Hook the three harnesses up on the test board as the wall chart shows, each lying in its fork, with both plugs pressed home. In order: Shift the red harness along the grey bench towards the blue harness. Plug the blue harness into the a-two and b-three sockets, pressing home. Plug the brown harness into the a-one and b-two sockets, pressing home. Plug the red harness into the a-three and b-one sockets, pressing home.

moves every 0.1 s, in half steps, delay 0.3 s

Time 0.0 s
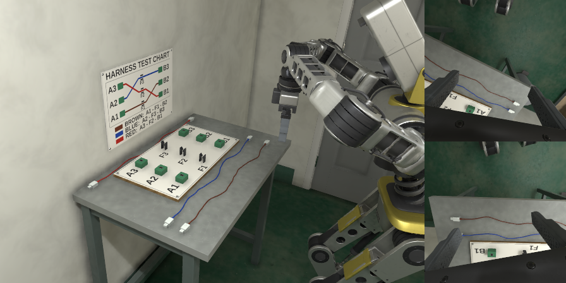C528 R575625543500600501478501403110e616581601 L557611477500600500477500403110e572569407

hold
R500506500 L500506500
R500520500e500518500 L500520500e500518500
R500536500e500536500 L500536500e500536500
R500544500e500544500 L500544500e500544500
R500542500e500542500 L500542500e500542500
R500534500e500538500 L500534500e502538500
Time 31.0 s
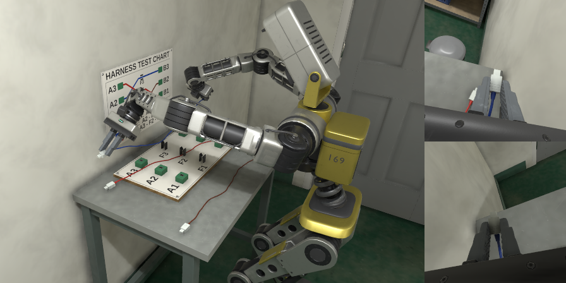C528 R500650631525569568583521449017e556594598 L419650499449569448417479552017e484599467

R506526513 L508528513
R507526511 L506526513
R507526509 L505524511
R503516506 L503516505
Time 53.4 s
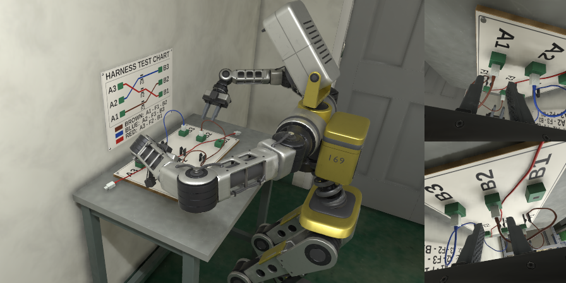C528 R503662595466571438588501452036e594617623 L477662500534570562412501547036e497613406

R527506510529506480500e502464500 L458508500471506520500
R527506512527506478500e500468498 L460508498471506522500
R527508510527506478500e494472497 L458506498471506522500e479478537
R527504510527506478500 L456506498471504520500e478470543
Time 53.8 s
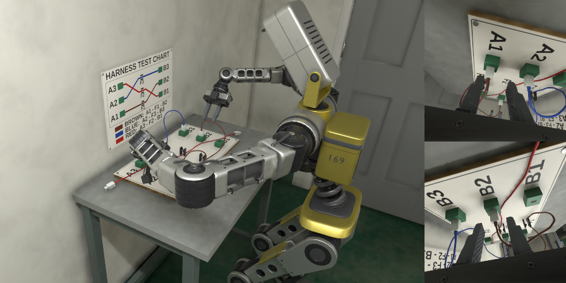C528 R506663596470578445587499450036e594614623 L473662500531577555413500549036e495612409

R527502510527506478500 L458502498473504522500
R527506512527506478500 L458506496473506522500
R527504510527506478500 L458504498471506520500
R527504510527506478500 L458504498471504520500
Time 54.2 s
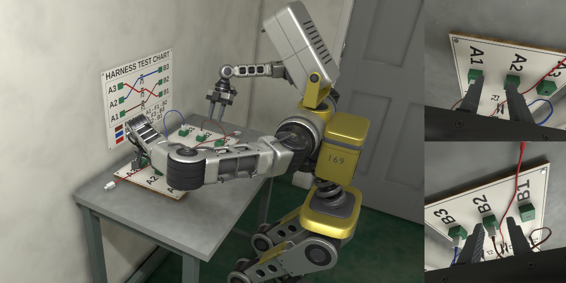C528 R511663598480590462584496446036e594608622 L465663500520590538415497553036e490607418

R527502512527506478500 L456502498473504522500
R527502512527506478500 L456502498473506522500
R529502510527506478500e477476489 L458502498471506520500e491476553
R529500510527506478500 L458502498471506520500e493478552
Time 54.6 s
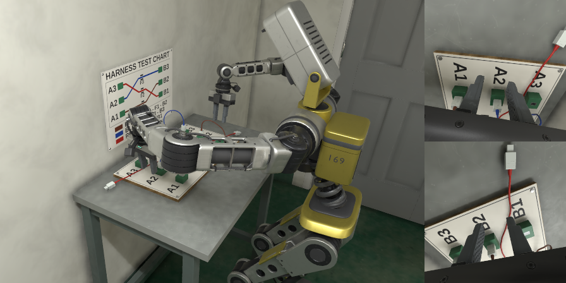C528 R517664601495598482580493441036e591603621 L455664499506598517418495557036e486603428

R529500510529506478500 L456500498473506522500
R527502510529506478500 L456502498473504522500
R527504510527506478500 L456504498471504522500
R529506510527506478500 L458506498471506520500
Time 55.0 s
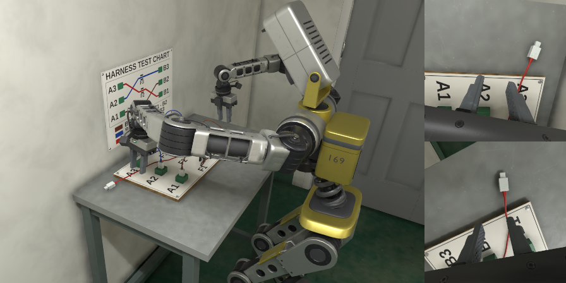C528 R524665603514599505576493435036e586599619 L445665499488599493422495562036e484599439

R529508510527506478500 L458510500473506520500
R527512510527506478500 L458512500473506522500
R527516510527506478500 L458516500471506522500
R527518508525506479500e464506481 L458516500473506520500
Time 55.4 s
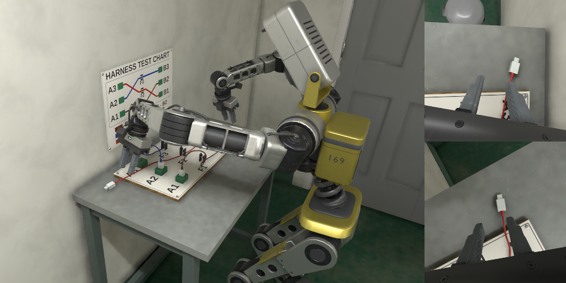C528 R530666606531592525572495430036e579597616 L435666498472592473425496566036e483598451

R523516507523504481500e468504481 L462514501475504519500e502532543
R519510507520504485500 L472512500480504515500
R510506503511502491500 L484508500489502509500
R504502501
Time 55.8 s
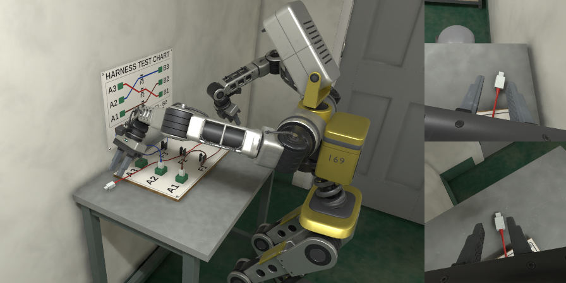C528 R536668607545580539568498427036e572598612 L427668499458581458428498569036e483602463

hold
hold
R498530498500498500500 L502530500500502500500
R497558495500496500500 L504558503
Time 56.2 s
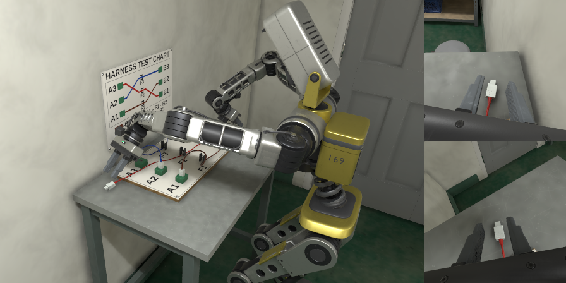C528 R539670609553570547566500425036e568599610 L421670499450571450429500571036e483606468

R496556497 L502556502500502500500
R498538500 L502536500
R502518500 L502518498
hold
